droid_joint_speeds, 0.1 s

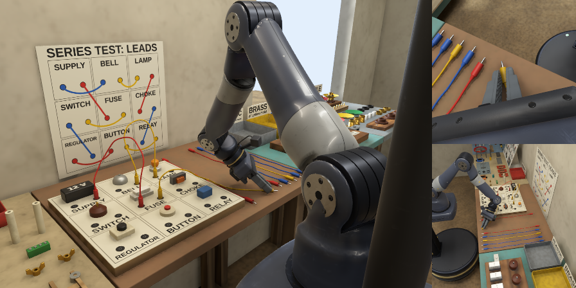R joints 17 56 87 -42 69 -34, 391 -244 17, -51 -50 -71, -70 72 0, 10. Torso joints 476. Base. Camera -123 463 467, 67 -65 -34, -70 -72 0

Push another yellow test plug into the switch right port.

[-0.05, -0.07, 0.06, -0.02, -0.01, 0.10, 1.00, 0.001, 0.000, 0.000, 0.00]
